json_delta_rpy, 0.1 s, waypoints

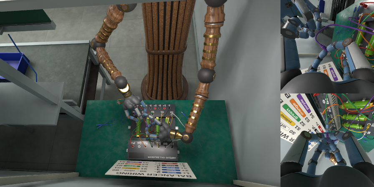R 624 -194 311, 63 39 -67, -54 84 -1, 34, tips 0 -27 179, 26 0 179, 0 27 179, -27 0 179. L 679 -155 254, -26 -94 -22, -78 33 -53, 4, tips 0 12 161, 115 0 177, 0 -12 161, -116 0 177. Base. Camera 934 -63 1466, -39 -11 -92, -4 99 -10

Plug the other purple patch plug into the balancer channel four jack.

{"right": {"position": {"x": 4.5, "y": 17.4, "z": 4.1}, "rotation": {"roll": 0.4, "pitch": -0.2, "yaw": 0.3}, "thumb": {"thumb_x": 0.0, "thumb_y": 0.0, "thumb_z": 0.5}, "index": {"index_x": 0.3, "index_y": 0.0, "index_z": 0.1}, "middle": {"middle_x": 0.0, "middle_y": 0.0, "middle_z": 0.2}, "ring": {"ring_x": -0.3, "ring_y": 0.0, "ring_z": 0.1}}, "left": {"position": {"x": 0.1, "y": 0.1, "z": 0.0}, "rotation": {"roll": 0.0, "pitch": -0.2, "yaw": 0.3}, "grip": 0.00, "thumb": {"thumb_x": 0.0, "thumb_y": -10.0, "thumb_z": -8.3}, "index": {"index_x": 1.0, "index_y": 0.0, "index_z": 0.0}, "middle": {"middle_x": -0.3, "middle_y": 16.9, "middle_z": -13.1}, "ring": {"ring_x": -0.2, "ring_y": 0.0, "ring_z": -0.1}}, "base": {"forward": 0.1, "left": -0.3, "turn_left": 0.0}}
